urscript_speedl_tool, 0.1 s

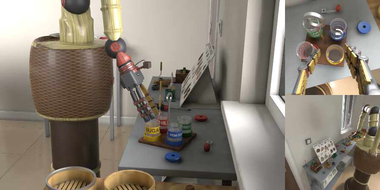R 38 490 1407, 49 85 -17, -33 0 -94, 66. Camera 603, 0 29 96, 100 -1 0

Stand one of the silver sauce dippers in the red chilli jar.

speedl(in_tool([0.067, -0.199, -0.103, 0.15, -0.01, -0.25]), a=5)
rq_move(127)
